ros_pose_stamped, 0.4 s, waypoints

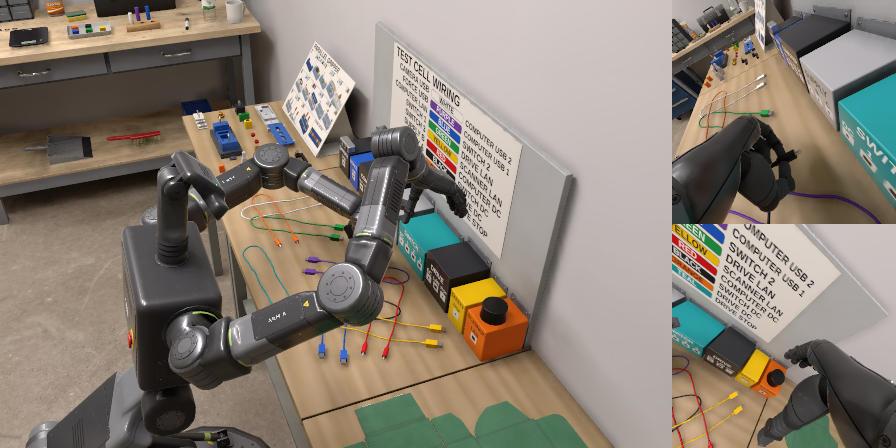R 594 -120 374, 0 0 -100, 100 0 0, 96, tips 15 -12 123, 21 106 124, 4 106 125, -13 107 122, -28 104 102. L 596 191 54, 22 0 -97, 2 -100 0, 0, tips 18 -37 105, 19 -57 107, 6 -45 62, -10 -43 56, -22 -42 51. Base. Camera -4 -1108 1183, 29 75 -59, 93 -36 0
right_pose: {position: {x: 0.5935, y: -0.1199, z: 0.3740}, orientation: {x: -0.708, y: -0.707, z: 0.001, w: 0.001}}
right_gripper: {position: 0.0960}
right_thumb: {thumb_x: 0.0149, thumb_y: -0.0120, thumb_z: 0.1231}
right_index: {index_x: 0.0211, index_y: 0.1056, index_z: 0.1242}
right_middle: {middle_x: 0.0039, middle_y: 0.1063, middle_z: 0.1253}
right_ring: {ring_x: -0.0126, ring_y: 0.1067, ring_z: 0.1216}
right_little: {little_x: -0.0282, little_y: 0.1043, little_z: 0.1022}
left_pose: {position: {x: 0.5964, y: 0.1913, z: 0.0545}, orientation: {x: 0.994, y: 0.011, z: 0.112, w: 0.000}}
left_gripper: {position: 0.0000}
left_thumb: {thumb_x: 0.0177, thumb_y: -0.0367, thumb_z: 0.1055}
left_index: {index_x: 0.0186, index_y: -0.0567, index_z: 0.1070}
left_middle: {middle_x: 0.0064, middle_y: -0.0453, middle_z: 0.0623}
left_ring: {ring_x: -0.0100, ring_y: -0.0434, ring_z: 0.0557}
left_little: {little_x: -0.0221, little_y: -0.0416, little_z: 0.0505}
base: {forward: 0.0000, left: 0.0000, turn_left: 0.000}

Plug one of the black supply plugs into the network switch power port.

right_pose: {position: {x: 0.5934, y: -0.1196, z: 0.3741}, orientation: {x: -0.708, y: -0.707, z: 0.001, w: 0.000}}
left_pose: {position: {x: 0.6272, y: 0.1933, z: 0.0434}, orientation: {x: 0.993, y: 0.030, z: 0.113, w: 0.000}}
left_thumb: {thumb_x: 0.0208, thumb_y: -0.0554, thumb_z: 0.0956}
left_index: {index_x: 0.0234, index_y: -0.0376, index_z: 0.0924}
left_middle: {middle_x: 0.0064, middle_y: -0.0446, middle_z: 0.0629}
left_ring: {ring_x: -0.0103, ring_y: -0.0427, ring_z: 0.0559}
left_little: {little_x: -0.0216, little_y: -0.0416, little_z: 0.0509}
base: {forward: 0.0000, left: 0.0001, turn_left: 0.000}
